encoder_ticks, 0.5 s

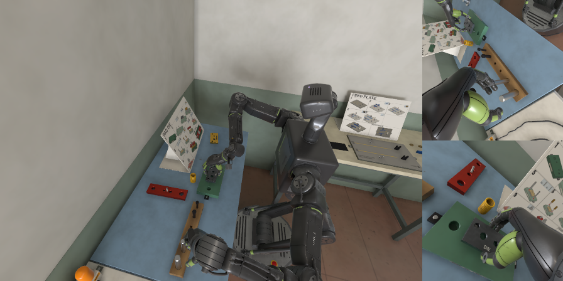R joints 101 11 -110 113 57 -80 114, 430 28 912, -1 2 -100, 100 -5 -1, 50, tips 15 14 124, 24 79 125, 6 79 125, -10 43 56, -22 42 51. L joints 42 79 -14 89 101 -96 -93, 429 495 1043, 41 27 -87, 0 96 29, 36, tips 15 -21 124, 23 -72 125, 6 -72 125, -10 -40 66, -22 -39 60. Torso joints 399. Base. Camera 363 718 1758, 10 -75 -66, -98 -18 6
3202,2171,791,3337,2695,1142,3341,50,15,14,124,24,79,125,6,79,125,-10,43,56,-22,42,51,2521,2943,1887,3063,3192,958,991,36,15,-21,124,23,-72,125,6,-72,125,-10,-40,66,-22,-39,60,399,0,0,2048

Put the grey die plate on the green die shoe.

3191,2168,785,3334,2682,1144,3345,36,18,45,117,23,62,122,6,63,121,-10,43,56,-21,41,52,2521,2944,1887,3063,3192,958,990,36,14,-21,124,23,-72,125,6,-72,125,-10,-40,65,-22,-39,60,399,0,0,2048
